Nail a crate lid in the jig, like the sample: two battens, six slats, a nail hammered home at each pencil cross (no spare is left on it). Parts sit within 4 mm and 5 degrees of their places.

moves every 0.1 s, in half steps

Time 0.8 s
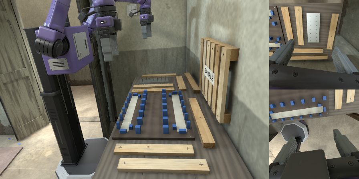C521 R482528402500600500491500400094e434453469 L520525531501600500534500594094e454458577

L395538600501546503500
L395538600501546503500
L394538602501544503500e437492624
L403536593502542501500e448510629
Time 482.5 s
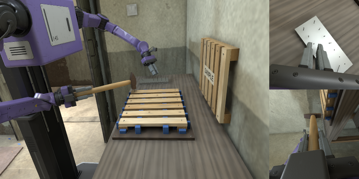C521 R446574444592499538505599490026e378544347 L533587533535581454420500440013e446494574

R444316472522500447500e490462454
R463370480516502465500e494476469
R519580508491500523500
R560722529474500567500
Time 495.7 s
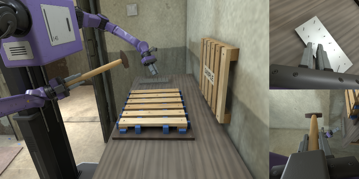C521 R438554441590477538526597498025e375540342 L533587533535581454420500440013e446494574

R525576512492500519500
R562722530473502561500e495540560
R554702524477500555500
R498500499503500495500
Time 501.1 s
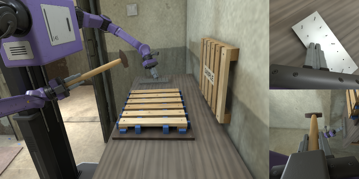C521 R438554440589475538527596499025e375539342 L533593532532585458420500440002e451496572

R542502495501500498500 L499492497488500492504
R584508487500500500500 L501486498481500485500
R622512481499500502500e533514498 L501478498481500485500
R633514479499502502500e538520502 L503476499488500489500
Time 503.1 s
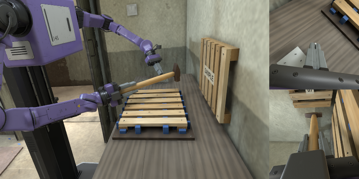C521 R499568431592490539515599491025e399549346 L539580506535575444415500447001e454496571

L522496350502518501500
L520494349502518501500e585516439
L522496350503518499500e586518430
L524500352504516501500
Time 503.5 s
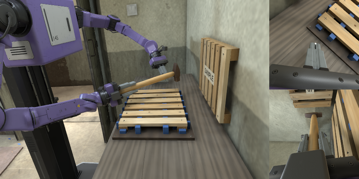C521 R499567431592490539515599491025e399549346 L542579482528576442410500456001e467498562

L525512357504514501500
L523524370502512501500
L516524409
L508516450500504500500
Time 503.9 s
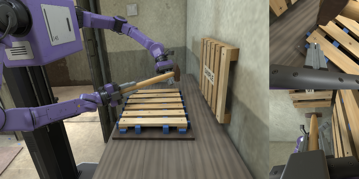C521 R499568431592490539515599492025e399549346 L546582463524577441408500462001e479501549

L502506482
hold
hold
hold
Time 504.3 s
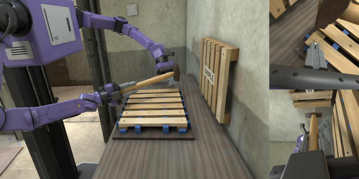C521 R499568431592490539515599491025e399549346 L546583462524577441408500462001e480502547

hold
L503504488513500506500
L509508480523500509500
L510508478523500509500
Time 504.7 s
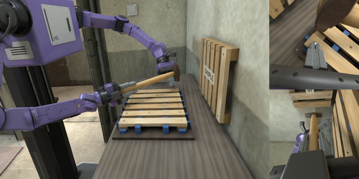C521 R499567432592490539515599491025e399549346 L547584460522581446407500462001e482500544

L507508486
L503508495508500503500
L500508500
hold
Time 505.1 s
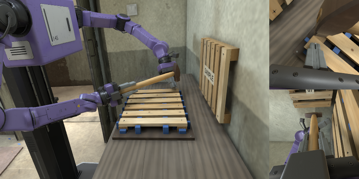C521 R499567431592490539515599491025e399549346 L548584459520584450407500462001e485499540

R502496501
L499508502
hold
hold
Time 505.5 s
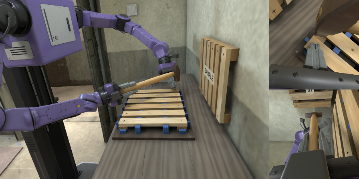C521 R499568431592490539515599491025e399549347 L548585459520584450407500462001e485499540

hold
R500474514495502504500e491502506 L499506502502500501490
R501454527489502512500e511498495
R499452530489500512500e518496491
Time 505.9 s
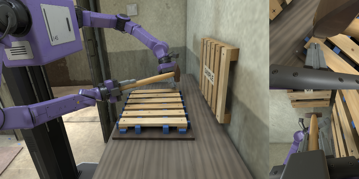C521 R499564433592497538508599487025e399549347 L548585459520584450407500462001e485499540

Re525494488
hold
hold
hold
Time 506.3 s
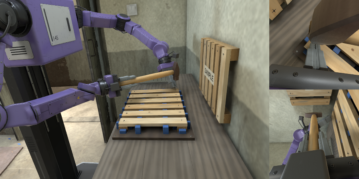C521 R499562435592500539507599485025e402549345 L548585459520584450407500462001e485499540

hold
R501554503 L499506502500500500500
R499596504
R499550504
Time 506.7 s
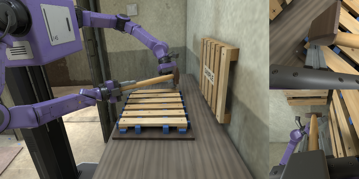C521 R499570436592498539508599486025e402549347 L548585459521584450407500462001e485499540

R500460500e508490484
R499426497e508484471 L499506502502500501504
R499436497 L499506502502500501490
R501466498
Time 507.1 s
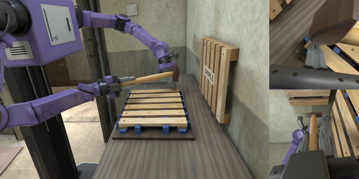C521 R499562435592500539506599485025e403548345 L548585459521584450407500462001e485499540

hold
hold
hold
hold
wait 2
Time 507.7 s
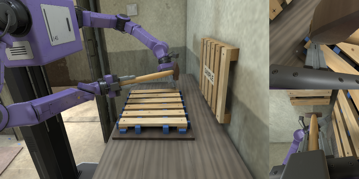C521 R499562435592500539507599485025e404548344 L548585459520584450407500462001e485499540

R501558503
R501600506
R501552503
R501458498
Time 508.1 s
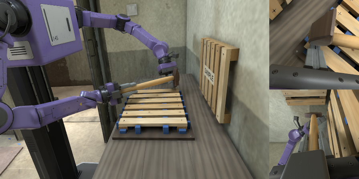C521 R499571436592496539509599486025e405549347 L548585459521584450407500462001e485499540

R501422496497500505500e500484476 L500506500500500500504
L500506500500500500490
hold
R502486501504500491500 L500506500502500501504
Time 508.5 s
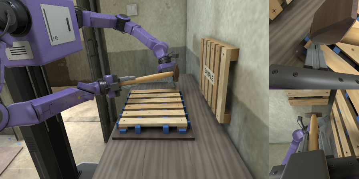C521 R499562435592501539505599484025e404547344 L548585459521584450407500462001e485499540

L499506502502500501490
hold
hold
R502496501
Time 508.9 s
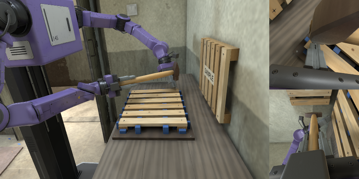C521 R499562435592500539506599485025e405547344 L548585459521584450407500462001e485499540

hold
hold
R501556503
R499598504
R499550502
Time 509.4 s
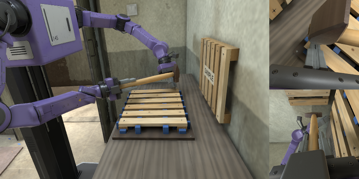C521 R499568436592498539508599486025e405549345 L548585459521584450407500462001e485499540

R501460498
R502424497e502484475
R501436498
hold
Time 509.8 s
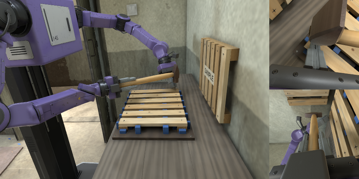C521 R499563435592501539505599485025e405547344 L548585459521584450407500462001e485499540

hold
hold
hold
R501558503502500494500
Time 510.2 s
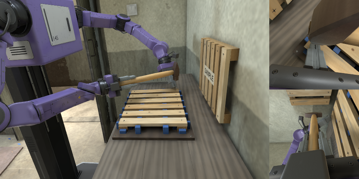C521 R499562436592500539506599485025e406547343 L548585459521584450407500462001e485499540

R499602504
R499554502
R501458498
R501420496
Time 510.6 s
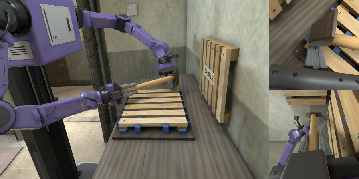C521 R499570436592498539508599486025e406548345 L548585459521584450407500462001e485499540

hold
R500464500
hold
hold
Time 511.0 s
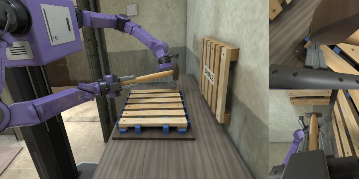C521 R499562435592500539507599485025e406547343 L548585459521584450407500462001e485499540

hold
hold
R501558503
R499602504 L500506500
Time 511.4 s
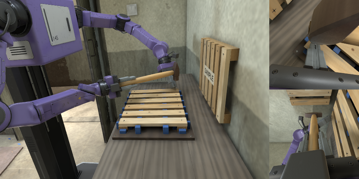C521 R499565435592498539508599485025e406547343 L548585459521584450407500462001e485499540

R501554503502500497500
R500460500
R501424496 L500506500500500500504
R499432497 L500506500500500500490
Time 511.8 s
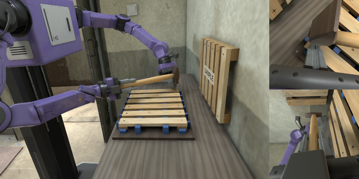C521 R499564436592501539505599485025e406547344 L548585459521584450407500462001e485499540

R501464498
hold
L499506502502500501500
hold
hold
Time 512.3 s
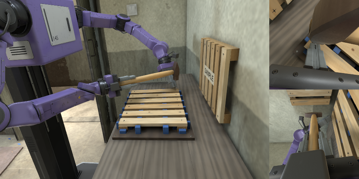C521 R499562435592500539507599485025e406547343 L548585459521584450407500462001e485499540

hold
hold
R499562504
R500606507
R499556504
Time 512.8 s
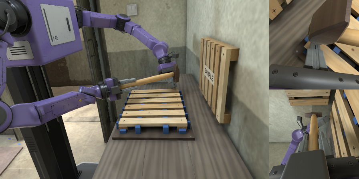C521 R499568436592498539508599486025e406548345 L548585459521584450407500462001e485499540

R500458500
R501420496
R499432497
hold
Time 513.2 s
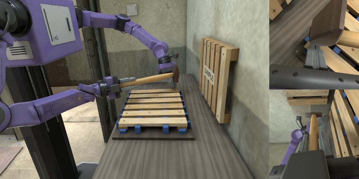C521 R499563436592501539505599485025e406547343 L548585459521584450407500462001e485499540

hold
R502492501
hold
hold
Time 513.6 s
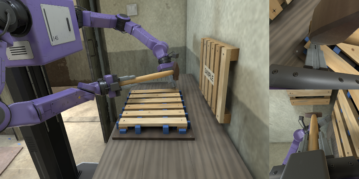C521 R499562436592500539507599485025e406547343 L548585459521584450407500462001e485499540

hold
R501554503
R499594504
R501550503
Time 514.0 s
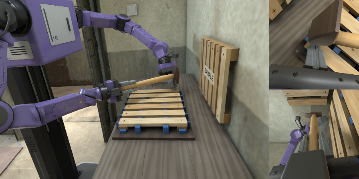C521 R499570436592498539508599486025e406548345 L548585459521584450407500462001e485499540

R501462498
R502426497
R501436498 L500506500
hold
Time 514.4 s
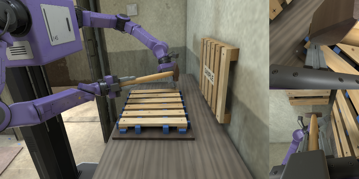C521 R499562435592500539506599485025e406547343 L548585459521584450407500462001e485499540

hold
hold
hold
R495482518503510488500 L500506500500500500512
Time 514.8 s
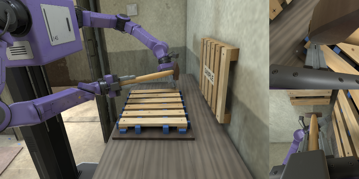C521 R499562436592500539507599485025e406547343 L548585459521584450407500462001e485499540

R491470538508520481500 L498502503
R484458555510526475500 L490478522
R482454562510528475500 L480450547
R480448564511528473500 L469434573500500500500
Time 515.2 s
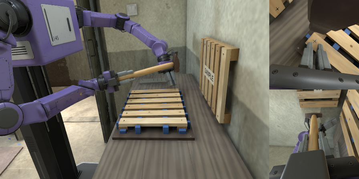C521 R497556443596488525515598488025e405553354 L546581463521584450407500462013e484497543

R478452560510528475500 L464438585
R484464545 L469456566
hold
hold
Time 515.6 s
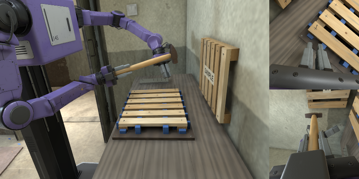C521 R495551450597481515521597489025e403558367 L542574473521584450407500462013e477493553

L499498502
hold
hold
hold
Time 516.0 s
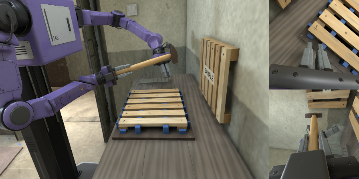C521 R495551450597481515521597489025e403558367 L542574473520584450407500462013e476492554

hold
hold
hold
hold
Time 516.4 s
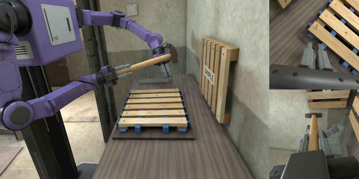C521 R495551450597481515521597489025e403558367 L542574473520584450407500462013e476492554

R498496499
hold
hold
R499482497504502491500
R499470497505502486500
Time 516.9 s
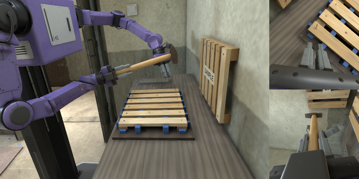C521 R495551450597481514521597489025e403558367 L542574473520584450407500462013e476492554

R499468497
R498502499502500497500
R497636498496500538500
R492742497490500571500
